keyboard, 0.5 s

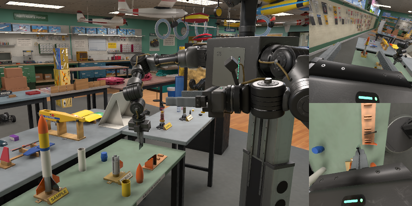R -72 505 1325, 6 98 20, 96 0 -28, 1. L 64 131 650, -91 7 40, 41 4 91, 110. Base. Camera 668, 0 22 98, 100 0 0

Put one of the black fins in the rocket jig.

R> a23 r8 s30 q21 x1
